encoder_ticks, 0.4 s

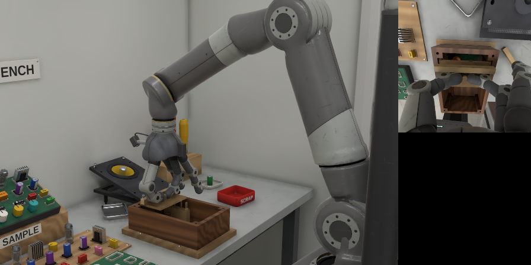R joints -8 14 -6 106 -17 71 64, 551 24 884, 0 1 -100, 13 -99 -1, 8, tips 0 -17 157, 30 109 169, 0 15 160, -30 109 169. Torso joints 573. Base. Camera -342 869 1341, 66 -72 -23, -74 -68 1
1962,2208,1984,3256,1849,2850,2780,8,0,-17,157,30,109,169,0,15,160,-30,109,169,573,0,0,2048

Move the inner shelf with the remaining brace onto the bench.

1964,2203,1981,3258,1848,2853,2783,0,0,-11,155,30,114,166,0,6,156,-30,113,166,573,0,0,2048
